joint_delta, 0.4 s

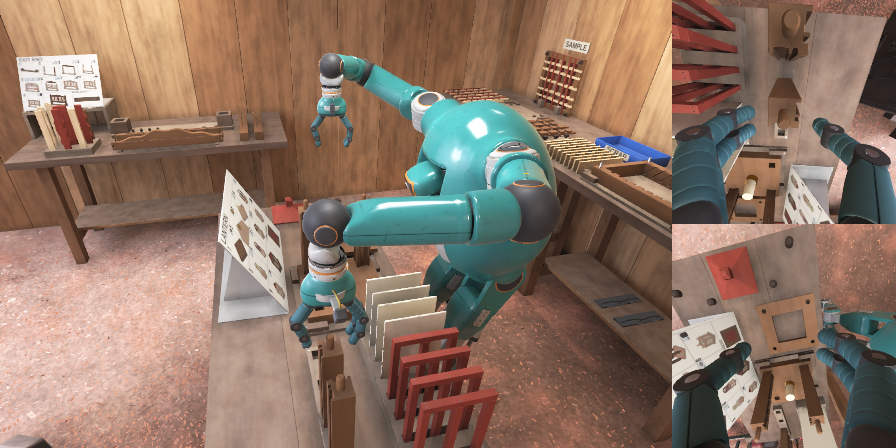R joints 88 90 -46 124 113 -102 -111, 357 -280 292, 0 1 -100, -99 15 0, 73, tips 0 -46 146, 12 45 146, -12 45 146. L joints 101 86 -85 78 -76 88 14, 511 467 217, 0 1 -100, 100 1 0, 64, tips 0 41 146, 12 -39 146, -12 -40 147. Torso joints 457. Base. Camera 599 964 766, -17 -83 -53, -98 20 -1

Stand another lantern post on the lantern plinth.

R501501501500501500500501t500500499i500500500m500500500 L500498467508506465501475t500487499i500513500m500513499 B500500500
